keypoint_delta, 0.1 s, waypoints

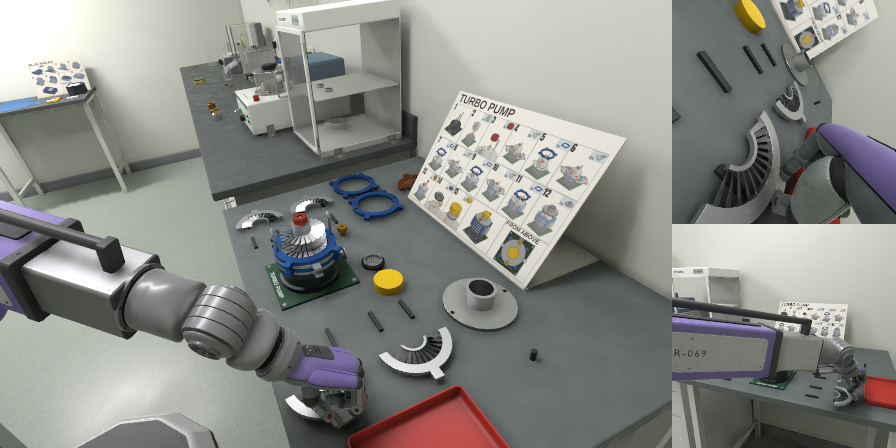R -41 499 285, 13 94 -31, 93 0 38, 0, tips 13 37 120, 16 61 122, 6 33 78, -8 29 70, -17 31 62. Base. Camera 516, -6 54 84, 99 11 0

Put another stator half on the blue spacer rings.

R501482499499499502499500502t509537476i507462480m501499495r500499495l501500496 B500501500
